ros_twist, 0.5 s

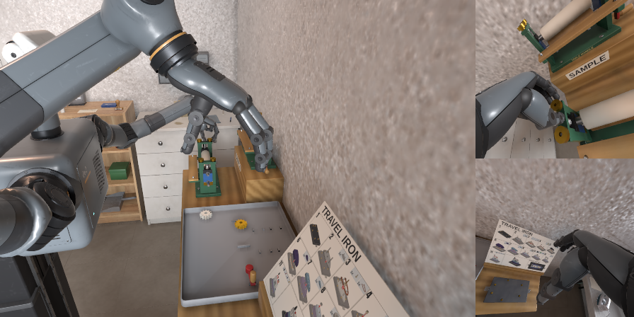R 412 -330 590, 0 0 -100, 91 -42 0, 96, tips 17 -13 122, 29 106 123, 6 107 125, -18 107 121. L 515 685 196, -1 0 -100, -99 -11 1, 29, tips 17 -24 124, 26 -69 125, 6 -69 125, -13 -40 60. Base. Camera 339 -730 775, 20 87 -44, 97 -22 1

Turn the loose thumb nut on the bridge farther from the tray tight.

right_twist: {linear: {x: 0.000, y: 0.000, z: 0.000}, angular: {x: 0.00, y: 0.00, z: 0.00}}
right_gripper: {position: 0.096}
right_thumb: {thumb_x: 0.000, thumb_y: 0.000, thumb_z: 0.000}
right_index: {index_x: 0.000, index_y: 0.000, index_z: 0.000}
right_middle: {middle_x: 0.000, middle_y: 0.000, middle_z: 0.000}
right_ring: {ring_x: 0.000, ring_y: 0.000, ring_z: 0.000}
left_twist: {linear: {x: 0.004, y: 0.002, z: 0.000}, angular: {x: -0.01, y: 0.01, z: 2.11}}
left_gripper: {position: 0.030}
left_thumb: {thumb_x: 0.000, thumb_y: 0.000, thumb_z: 0.000}
left_index: {index_x: 0.000, index_y: 0.000, index_z: 0.000}
left_middle: {middle_x: 0.000, middle_y: 0.000, middle_z: 0.000}
left_ring: {ring_x: 0.000, ring_y: 0.000, ring_z: 0.007}
cmd_vel: {linear: {x: 0.000, y: 0.000}, angular: {z: 0.000}}
